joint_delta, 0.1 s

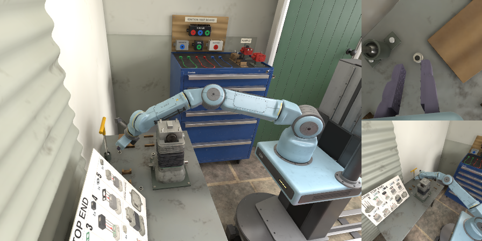R joints 25 78 40 47 119 -48 66, 840 -200 47, 50 -28 -82, -50 -87 0, 23. Torso joints 439. Camera 746 663 691, -18 -84 -51, -98 18 5

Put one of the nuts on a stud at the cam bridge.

R498504501493501499496500
